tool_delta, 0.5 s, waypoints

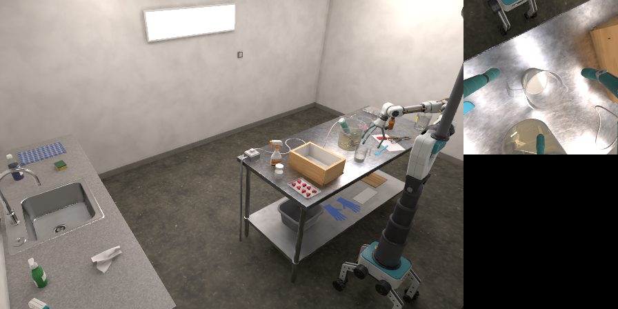R 1047 1167 2055, -33 94 -5, -88 -29 37, 150, tips 0 -82 199, 70 40 199, -70 40 199. Base. Camera 2236, 0 53 85, 100 0 0

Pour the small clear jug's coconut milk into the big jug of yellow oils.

R497497541500500500499t500500500i500500500m500500500
